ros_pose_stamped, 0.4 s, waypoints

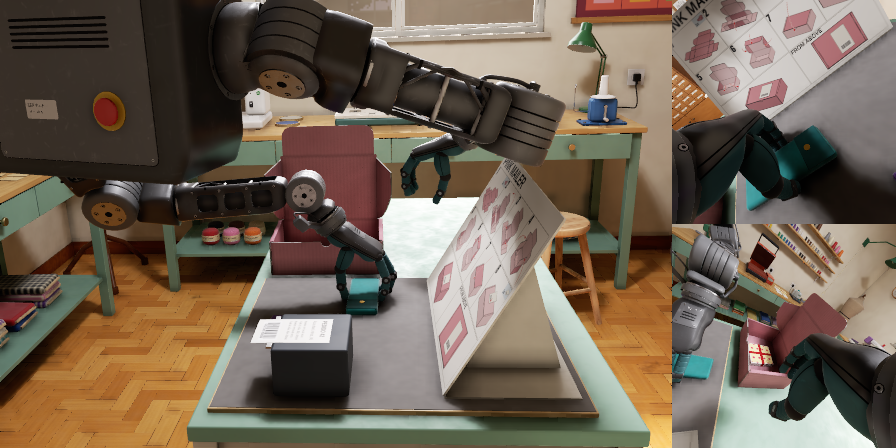R 551 -288 994, 4 17 -98, 20 96 18, 46, tips 15 17 125, 21 78 125, 4 77 125, -12 78 122. L 361 -222 844, 0 1 -100, -26 97 0, 53, tips 15 -13 124, 21 -81 125, 4 -81 125, -13 -81 121. Base. Camera -751 -615 1362, 88 35 -31, 36 -93 -3
right_pose: {position: {x: 0.5507, y: -0.2880, z: 0.9936}, orientation: {x: 0.100, y: 0.991, z: 0.088, w: 0.011}}
right_gripper: {position: 0.0455}
right_thumb: {thumb_x: 0.0150, thumb_y: 0.0168, thumb_z: 0.1245}
right_index: {index_x: 0.0213, index_y: 0.0776, index_z: 0.1255}
right_middle: {middle_x: 0.0038, middle_y: 0.0769, middle_z: 0.1254}
right_ring: {ring_x: -0.0123, ring_y: 0.0780, ring_z: 0.1216}
left_pose: {position: {x: 0.3605, y: -0.2219, z: 0.8443}, orientation: {x: -0.129, y: 0.992, z: 0.003, w: 0.001}}
left_gripper: {position: 0.0531}
left_thumb: {thumb_x: 0.0152, thumb_y: -0.0126, thumb_z: 0.1243}
left_index: {index_x: 0.0212, index_y: -0.0807, index_z: 0.1250}
left_middle: {middle_x: 0.0038, middle_y: -0.0807, middle_z: 0.1252}
left_ring: {ring_x: -0.0129, ring_y: -0.0809, ring_z: 0.1213}
base: {forward: 0.0000, left: 0.0000, turn_left: 0.000}

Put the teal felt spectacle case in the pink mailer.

right_pose: {position: {x: 0.5503, y: -0.2880, z: 0.9934}, orientation: {x: 0.103, y: 0.991, z: 0.084, w: 0.012}}
right_thumb: {thumb_x: 0.0151, thumb_y: 0.0170, thumb_z: 0.1246}
right_middle: {middle_x: 0.0037, middle_y: 0.0762, middle_z: 0.1248}
right_ring: {ring_x: -0.0123, ring_y: 0.0781, ring_z: 0.1216}
left_pose: {position: {x: 0.3618, y: -0.2204, z: 0.8734}, orientation: {x: -0.136, y: 0.991, z: 0.002, w: 0.001}}
left_gripper: {position: 0.0385}
left_thumb: {thumb_x: 0.0148, thumb_y: -0.0298, thumb_z: 0.1222}
left_index: {index_x: 0.0211, index_y: -0.0725, index_z: 0.1240}
left_middle: {middle_x: 0.0041, middle_y: -0.0740, middle_z: 0.1239}
left_ring: {ring_x: -0.0123, ring_y: -0.0793, ring_z: 0.1218}
base: {forward: 0.0001, left: -0.0002, turn_left: 0.000}
